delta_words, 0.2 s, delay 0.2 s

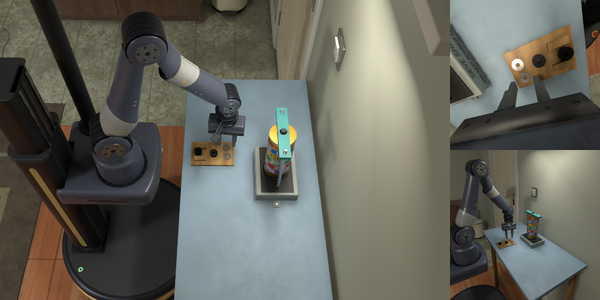R 15 1242 825, 0 100 0, -99 0 11, 35. Base. Camera 1284, 1 84 54, 100 -1 0

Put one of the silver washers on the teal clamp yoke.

R down 10 B500500500
